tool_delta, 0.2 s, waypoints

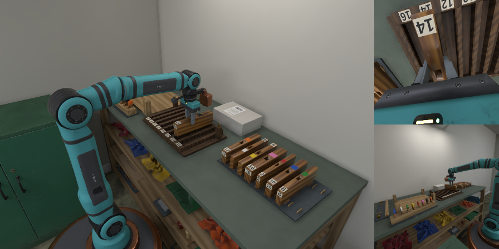R 11 637 1111, 2 100 0, -58 1 82, 34. Base. Camera 1610, 0 51 86, 100 1 0

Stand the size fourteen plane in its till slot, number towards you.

R499500523500499500466 B500500500
